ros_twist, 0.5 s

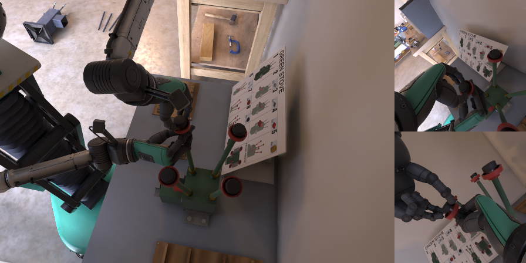R 454 223 343, 29 96 -2, 94 -28 17, 0, tips 17 46 122, 25 53 126, 5 41 118, -10 43 56, -22 42 51. L 436 208 399, 18 -8 -98, 8 -99 9, 31, tips 15 -24 124, 24 -70 126, 6 -70 125, -10 -40 66, -21 -40 59. Base. Camera 633 -29 883, -26 42 -87, 84 55 2

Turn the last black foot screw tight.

right_twist: {linear: {x: 0.000, y: 0.000, z: 0.000}, angular: {x: 0.00, y: 0.00, z: 0.00}}
right_gripper: {position: 0.000}
right_thumb: {thumb_x: 0.000, thumb_y: 0.000, thumb_z: 0.000}
right_index: {index_x: 0.000, index_y: 0.000, index_z: 0.000}
right_middle: {middle_x: 0.000, middle_y: 0.000, middle_z: 0.000}
right_ring: {ring_x: 0.000, ring_y: 0.000, ring_z: 0.000}
right_little: {little_x: 0.000, little_y: 0.000, little_z: 0.000}
left_twist: {linear: {x: 0.005, y: 0.001, z: 0.003}, angular: {x: 0.03, y: -0.01, z: -0.14}}
left_gripper: {position: 0.009}
left_thumb: {thumb_x: 0.000, thumb_y: -0.010, thumb_z: 0.000}
left_index: {index_x: -0.002, index_y: 0.007, index_z: 0.000}
left_middle: {middle_x: 0.000, middle_y: 0.018, middle_z: 0.000}
left_ring: {ring_x: 0.000, ring_y: 0.000, ring_z: 0.000}
left_little: {little_x: 0.000, little_y: 0.002, little_z: 0.002}
cmd_vel: {linear: {x: 0.000, y: 0.000}, angular: {z: 0.000}}
